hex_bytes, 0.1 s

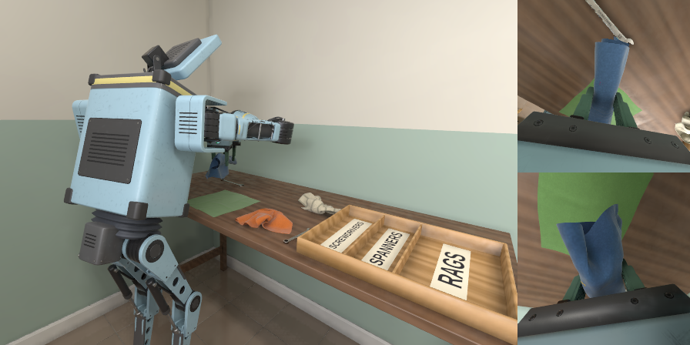R -182 234 1212, 1 99 11, -98 -1 19, 53. L -155 236 1348, -3 99 -13, 98 0 -19, 35. Base. Camera 1246, 0 22 97, 100 -2 0

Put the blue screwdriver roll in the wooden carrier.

8008008007FB7F98098EB800800800800800800BC0800800800
